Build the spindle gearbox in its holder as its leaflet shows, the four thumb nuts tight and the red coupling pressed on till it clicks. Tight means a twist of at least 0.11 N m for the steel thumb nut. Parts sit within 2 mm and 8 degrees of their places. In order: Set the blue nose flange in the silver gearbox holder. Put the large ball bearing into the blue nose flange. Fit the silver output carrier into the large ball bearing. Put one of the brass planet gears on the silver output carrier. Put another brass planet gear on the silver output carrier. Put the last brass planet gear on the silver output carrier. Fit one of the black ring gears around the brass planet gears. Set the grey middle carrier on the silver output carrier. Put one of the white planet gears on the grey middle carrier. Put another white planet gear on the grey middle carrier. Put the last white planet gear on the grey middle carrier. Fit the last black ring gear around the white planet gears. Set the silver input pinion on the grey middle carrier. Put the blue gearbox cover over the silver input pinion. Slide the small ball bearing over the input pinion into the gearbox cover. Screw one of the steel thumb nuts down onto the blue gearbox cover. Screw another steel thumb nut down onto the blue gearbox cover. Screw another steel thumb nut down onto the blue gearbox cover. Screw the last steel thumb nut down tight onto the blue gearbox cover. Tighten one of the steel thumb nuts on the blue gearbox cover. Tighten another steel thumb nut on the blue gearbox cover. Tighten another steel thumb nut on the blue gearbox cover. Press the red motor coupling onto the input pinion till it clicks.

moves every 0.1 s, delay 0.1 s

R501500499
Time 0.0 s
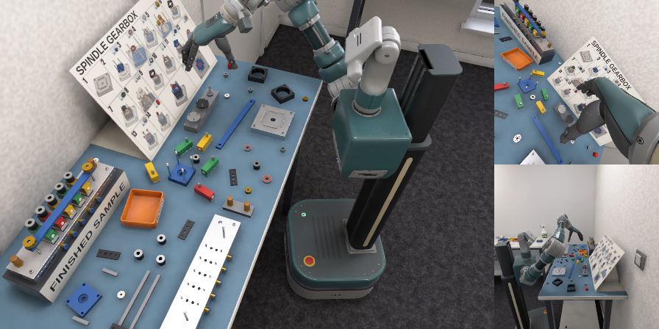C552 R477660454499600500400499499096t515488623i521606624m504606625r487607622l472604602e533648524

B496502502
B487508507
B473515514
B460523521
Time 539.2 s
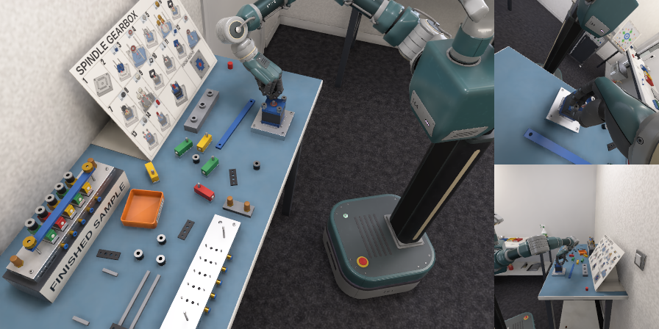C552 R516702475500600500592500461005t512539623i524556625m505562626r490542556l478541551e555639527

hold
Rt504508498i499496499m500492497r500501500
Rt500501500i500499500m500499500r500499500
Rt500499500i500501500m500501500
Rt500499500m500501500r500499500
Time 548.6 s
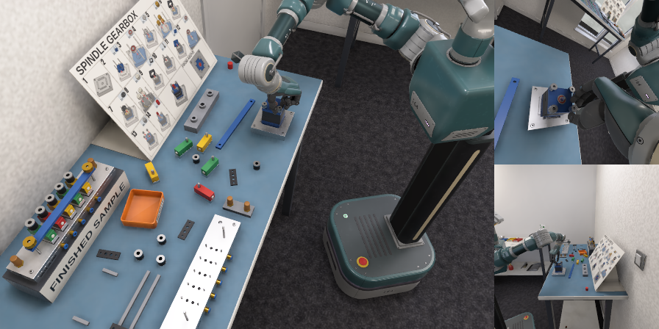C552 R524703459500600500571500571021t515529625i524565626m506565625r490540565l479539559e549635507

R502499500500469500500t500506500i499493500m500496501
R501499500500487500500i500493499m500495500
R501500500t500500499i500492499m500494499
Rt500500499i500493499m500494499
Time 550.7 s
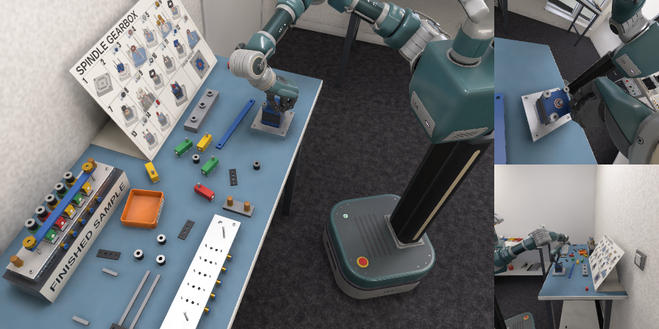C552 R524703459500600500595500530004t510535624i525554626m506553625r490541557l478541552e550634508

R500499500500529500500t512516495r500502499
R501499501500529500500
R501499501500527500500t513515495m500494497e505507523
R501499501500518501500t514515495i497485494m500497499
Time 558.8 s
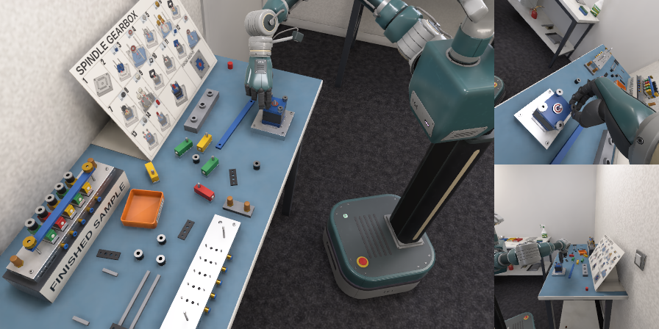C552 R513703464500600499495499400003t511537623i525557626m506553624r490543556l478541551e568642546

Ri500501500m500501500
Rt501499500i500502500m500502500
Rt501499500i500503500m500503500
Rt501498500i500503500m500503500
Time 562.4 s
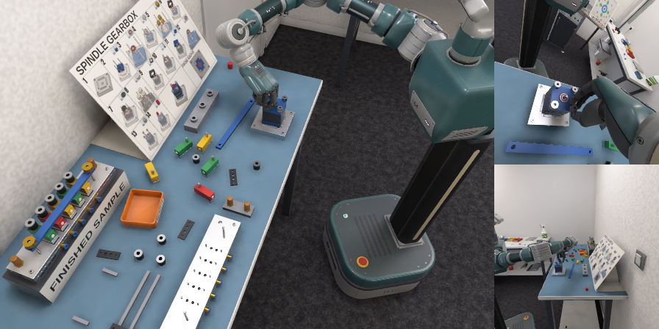C552 R513703464500600500573500431006t511536624i524557626m506557625r490540559l479540554e553647529

R502500499500529500500t509519493i497490496l500501498
R503499499500529500500m500496498r500501499
R503499499500529500500t510518493i497489496l500501499
R503499499500528500500
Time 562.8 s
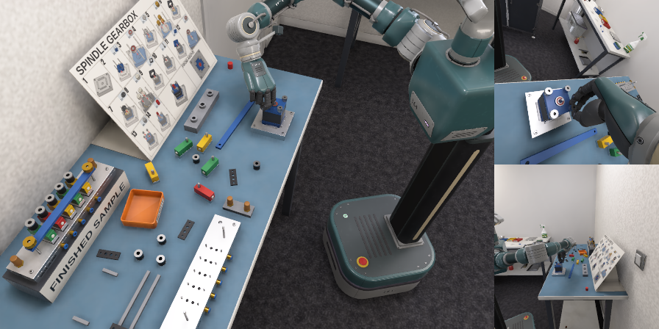C552 R513703464500600500540500408003t509538624i525557626m506554624r490541557l478541551e559646538

R503500499500528500500t513518494r499501499
R503500499500529500500
R503500499500523500500t515517494i496488495r499501499
R504500499501512500500
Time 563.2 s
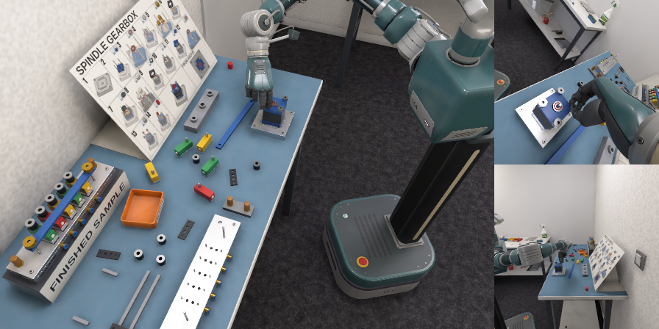C552 R513703464500600499502499400000t509539623i525558626m506552623r490542556l478542551e566643545

hold
Rt511517494i497484494r500501500
hold
Rt507513495i497487495
Rt502505499i499496499
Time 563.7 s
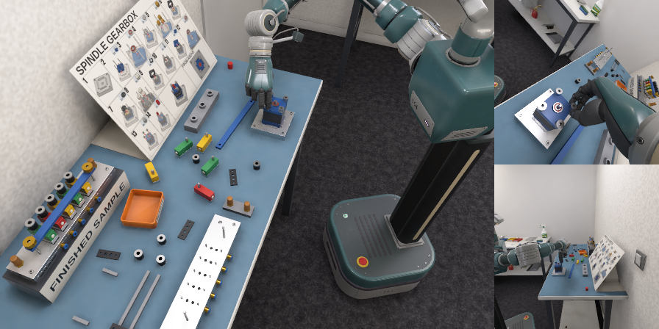C552 R513703464500600500495500400002t514538624i525559626m505550622r490543556l478542551e568642546

Rt499500500i500501500m500501500r500499500
Rt500499500i500502500m500502500
Ri499503500m500503501
Rt501499500i499503500m500504501
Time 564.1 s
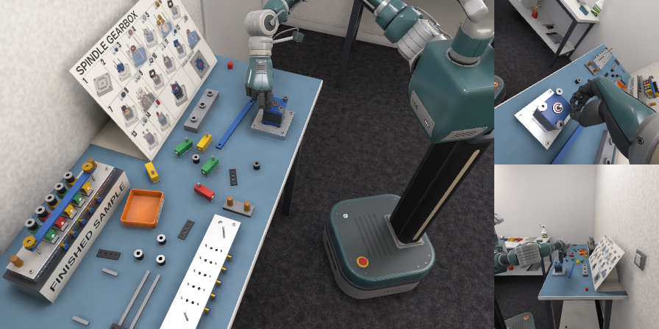C552 R513703464500600500495500400006t513535624i524561626m505551622r490542556l478542551e568642546

Rt502495499i500505499m500508501r500500501l500499501
Rt503494500i500503500m501511502r500499504l500500503
Rt503495499i500501499m501511502l500499504
Rt501498500r500499507l501497504
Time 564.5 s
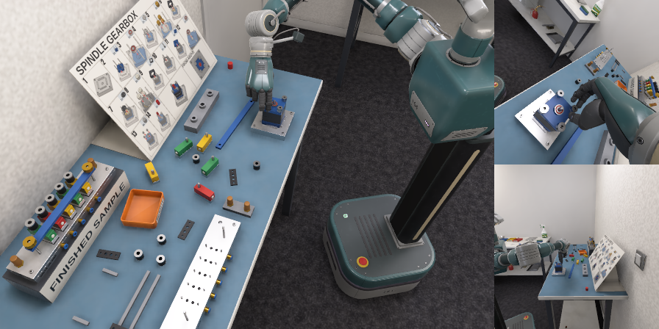C552 R513703464500600500496500400019t515530624i524566626m506561624r490541559l478541553e568642546

R501500500500500500500i500499499m500502501l501498504
Ri500499500m500499500r500500504l501499504
Rt500501500m500498500r500500502
hold
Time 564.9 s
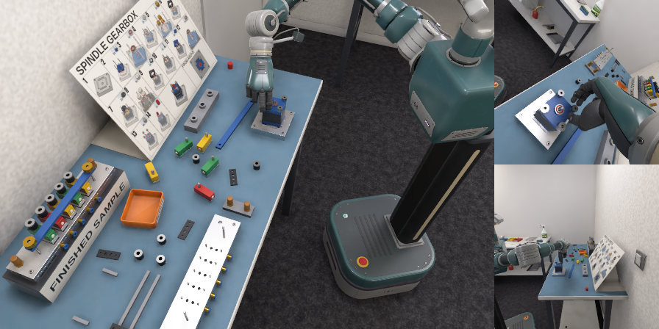C552 R513703464500600500496500400021t515529624i524564625m506565625r490540565l479539559e568642546

hold
R501495499
R501490499
R501485499
R502485500500498500500
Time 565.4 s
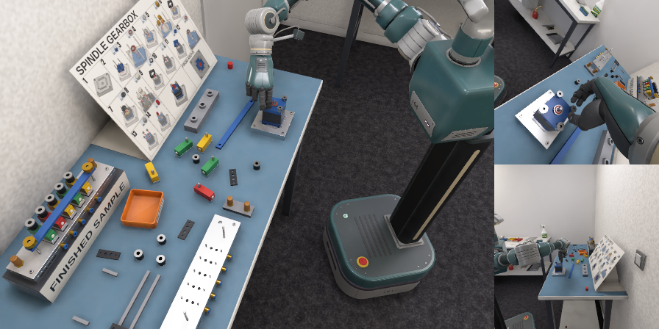C552 R513701464500600500496500400020t515529624i524564625m506564625r490540566l479539559e568642546

R504487501500491500500
R508489503500482501500
R511492504500473501500e492502493
R514495506500466500500
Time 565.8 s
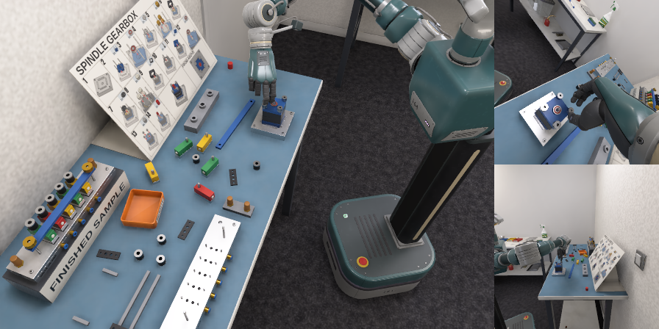C552 R515696465500600500512500401020t515529624i524564625m506564625r490540566l479539559e568642546

R516498506500460500500
R518500507500457500500
R518500507500457500500
R516500507500461500500
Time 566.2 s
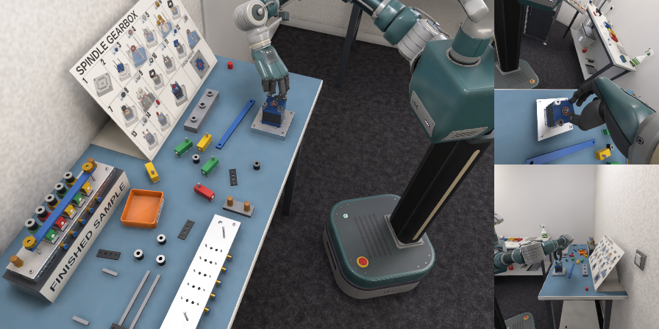C552 R521695468500600499562500422020t515529624i524564625m506564625r490540566l479539559e563643542

R514502506500466500500
R512504505501471500500e491499487
R510508504501478500500
R507510502501485500500
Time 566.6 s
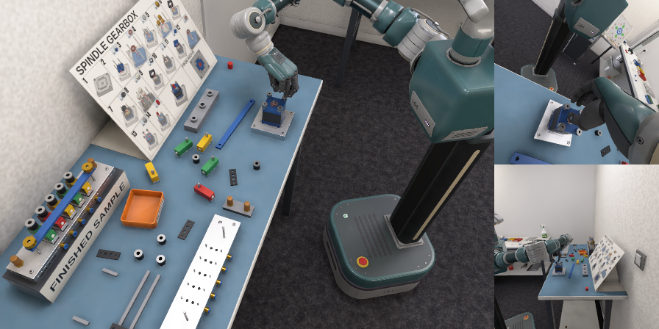C552 R526696471500600500590500457020t515529624i524564625m506564625r490540566l479539559e558644536

R505513501500492500500
R502512500
R501511499
R501508499
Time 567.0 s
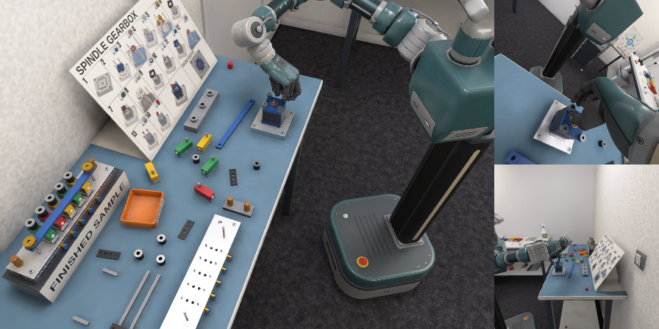C552 R527701471500600500594500466020t515529624i524564625m506564625r490540566l479539559e557645535

R501505499
hold
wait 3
R502500498
R503500497t500501500i500497500m500498500
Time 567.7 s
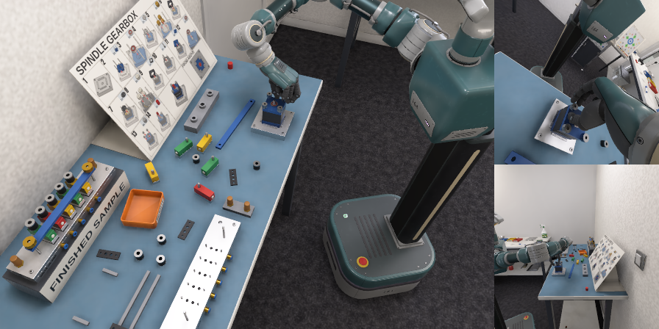C552 R527703471500600500594500466020t515529624i524564625m506564625r490540566l479539559e557646535

Rt500504500i500495500m500496500
R502499498i500495500m500496500
Rt500503500i500495500m500496500
Rt500503500i500500499m500496500
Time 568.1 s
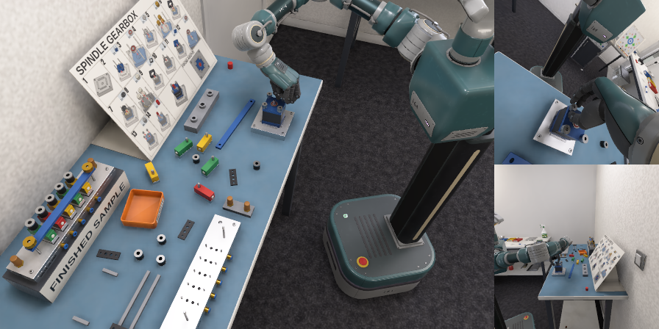C552 R528703471500600500594500466013t515532624i524560626m506561625r490540566l479539559e557646535

Rt500503500i500501499m500496500
Rt500499500m500496500
Rm500495500
Rt500506499i499497500m500498499
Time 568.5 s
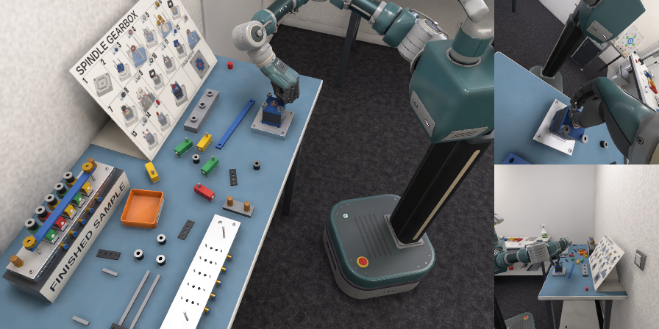C552 R528703470500600500594500466011t515533624i524561625m506556625r490540566l479539559e557646535

Rt501512497i499495499m500496497r500500497l500500498
R501500500500502500500t500509498i499497499m500498498l501500497
R501500499500511500500t500509497i499496498m500497498r500500497
R502499499501521500500t501510497i499495499m499495498r500500497l501501497
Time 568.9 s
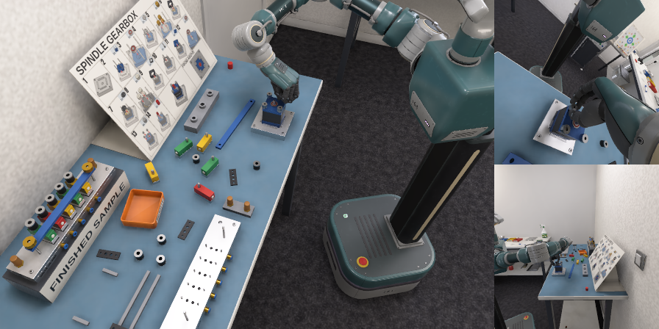C552 R527703470500600500593500464008t515535624i524560625m507556625r490540563l479539557e557646535

R502499499500527500500t501511496i499494498
R502499499500529500500r500500497l500500498
R502500499500529500500t503512496i499494498m500495498r500501497l500500498
R502499500500529500500t504513496i499493498l500500498e518499520
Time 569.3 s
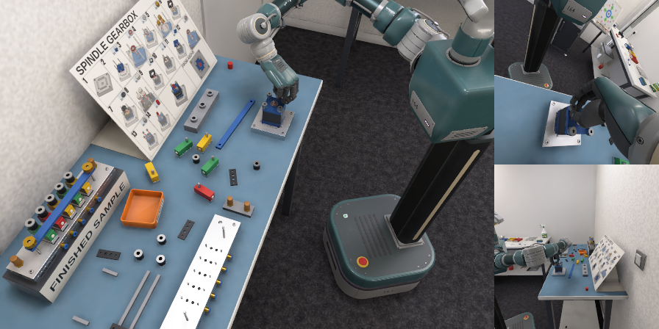C552 R527703471500600500574500433005t513536624i524559625m506553624r490540560l479539554e561647542

R502499500500529500500t504515495i499492497r500501497l500501498
R502499499500529500500t505516494i498491497m500496498
R503499499500529499500r500501498l500501499
R503499499500529500500t508516495l500501499
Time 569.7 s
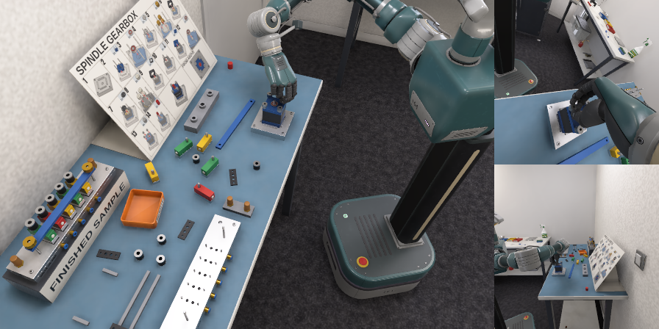C552 R527703471500600500542500409003t511537623i524559625m506553624r490541557l478540552e569647549

R503500499500529500500r499501499
R503500499500529500500
R503500499500529500500
R503500499500527500500t510516494r500501500e517496510
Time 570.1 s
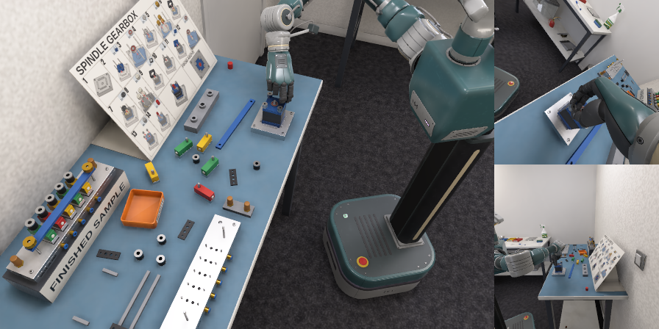C552 R527703471500600500503500400003t511538623i524558625m506553624r490542556l478541551e576647556

R503500498500517500500
Rt512516494i498490496m500498499
R502500498501501500500t510514495m500498499
hold
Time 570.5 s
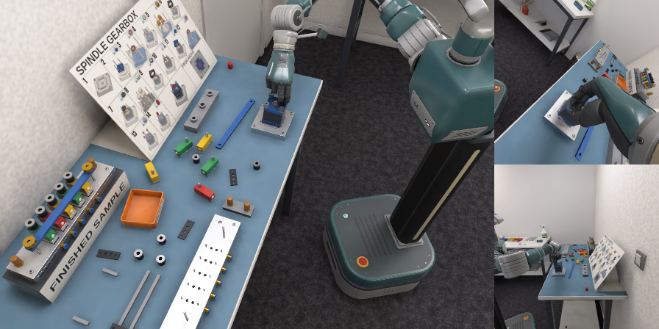C552 R527703471500600499483499401001t513539623i524559625m506550623r490543556l478541551e581646559

hold
hold
Rt505507498i499495499m500499500
Rt501500500i500499500m500501500
Rt500499500i500501500
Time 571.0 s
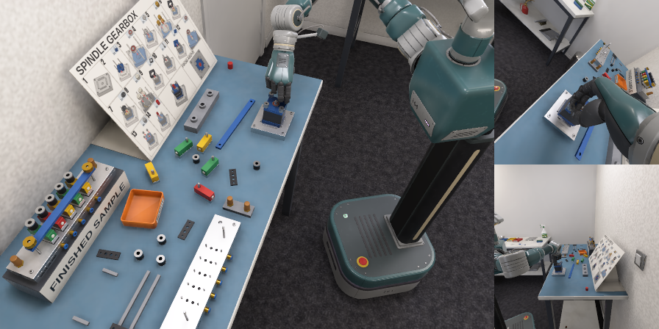C552 R527703471500600500483500401002t512538623i524559625m506550623r490543556l478541551e580645558

Rt501499500i500502500m500502500
Rt502499500i500503500m500503500
Rt503498500i500503500m500504500
Rt504495500i500504500m500511501r500498503l500500502
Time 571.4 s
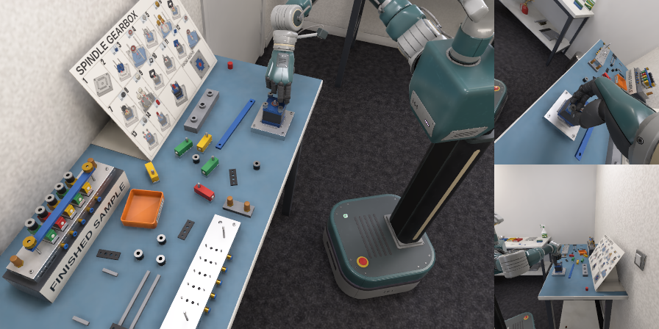C552 R527703471500600500483500401008t510534624i524562625m506553622r490543556l478541551e580645558

Rt505495500i500502500m500513502r500497504l500499503
R502500499500500500500t505496500m500510502r500498506l501498506
Rt502498500m500503501r500500504l501499503
R501500500500490500500t500500501m500500501r500500503
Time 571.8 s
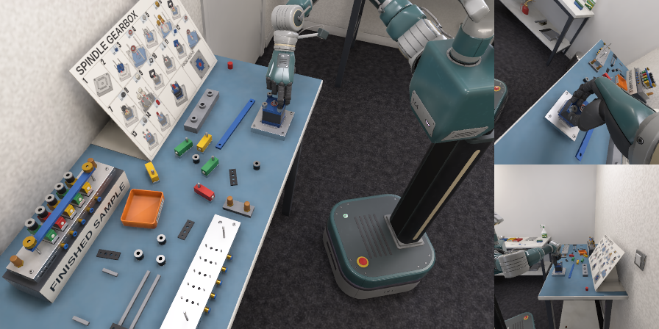C552 R528703471500600499483499401021t516529624i524564625m506564624r490540561l478540556e580645558

R501500500501471500500m500500501r500500502l500500502
R500499499500456501500r500500502
R500499498499450501500r500500502
R500499499499449500500r500500502l500500502
